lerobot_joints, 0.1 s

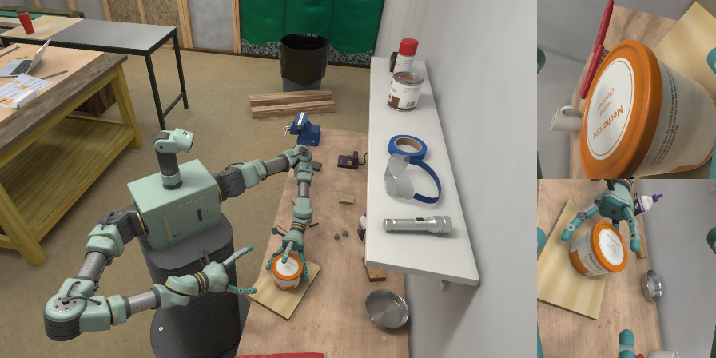R joints 107 35 -111 129 -24 5 174, 360 86 221, -7 94 -32, 85 23 48, 142, tips 0 -82 147, 71 41 147, -71 41 147. L joints 119 102 -147 134 156 -16 -27, 365 257 91, 59 -76 -28, -77 -42 -48, 142, tips 0 82 147, 71 -41 147, -80 -47 143. Torso joints 353. Camera 995 -237 1213, -63 42 -65, 54 84 1
{"right_j1.pos": 106.8, "right_j2.pos": 35.2, "right_j3.pos": -110.9, "right_j4.pos": 128.7, "right_j5.pos": -23.7, "right_j6.pos": 4.8, "right_j7.pos": 173.8, "right_grip.pos": 100, "right_thumb_x.pos": 0.0, "right_thumb_y.pos": -81.9, "right_thumb_z.pos": 146.7, "right_index_x.pos": 70.7, "right_index_y.pos": 40.8, "right_index_z.pos": 146.7, "right_middle_x.pos": -70.7, "right_middle_y.pos": 40.8, "right_middle_z.pos": 146.7, "left_j1.pos": 119.0, "left_j2.pos": 102.0, "left_j3.pos": -146.8, "left_j4.pos": 133.8, "left_j5.pos": 155.8, "left_j6.pos": -15.8, "left_j7.pos": -26.7, "left_grip.pos": 100, "left_thumb_x.pos": 0.0, "left_thumb_y.pos": 81.9, "left_thumb_z.pos": 146.9, "left_index_x.pos": 71.1, "left_index_y.pos": -41.1, "left_index_z.pos": 146.5, "left_middle_x.pos": -79.9, "left_middle_y.pos": -46.6, "left_middle_z.pos": 142.9, "t1.pos": 353.3}

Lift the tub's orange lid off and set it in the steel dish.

{"right_j1.pos": 106.8, "right_j2.pos": 35.3, "right_j3.pos": -110.9, "right_j4.pos": 128.7, "right_j5.pos": -23.7, "right_j6.pos": 4.8, "right_j7.pos": 173.8, "right_grip.pos": 100, "right_thumb_x.pos": 0.0, "right_thumb_y.pos": -81.8, "right_thumb_z.pos": 146.7, "right_index_x.pos": 70.7, "right_index_y.pos": 40.8, "right_index_z.pos": 146.8, "right_middle_x.pos": -70.7, "right_middle_y.pos": 40.8, "right_middle_z.pos": 146.8, "left_j1.pos": 111.5, "left_j2.pos": 100.6, "left_j3.pos": -139.0, "left_j4.pos": 134.2, "left_j5.pos": 152.5, "left_j6.pos": -15.3, "left_j7.pos": -21.9, "left_grip.pos": 100, "left_thumb_x.pos": 0.0, "left_thumb_y.pos": 81.8, "left_thumb_z.pos": 146.9, "left_index_x.pos": 71.1, "left_index_y.pos": -41.1, "left_index_z.pos": 146.5, "left_middle_x.pos": -73.9, "left_middle_y.pos": -42.6, "left_middle_z.pos": 145.9, "t1.pos": 353.3}
